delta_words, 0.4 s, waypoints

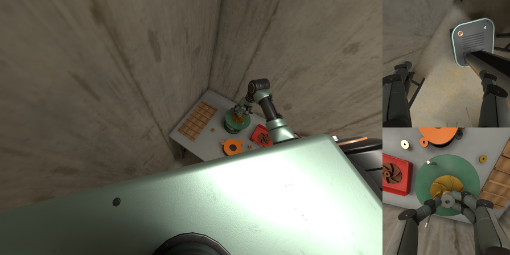R 316 690 432, 0 100 0, -96 0 28, 16, tips 0 -16 145, 12 16 145, -12 17 145. L -272 813 -107, 0 100 0, 100 0 -4, 126, tips 0 75 146, 12 -74 147, -12 -74 147. Base. Camera 867, 0 90 44, 100 0 0

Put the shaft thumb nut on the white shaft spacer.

R left 3 near 2 cw 55 close 15t500523489i500481492m500481492 L right 0t500500500i500500500m500500500 B500500500
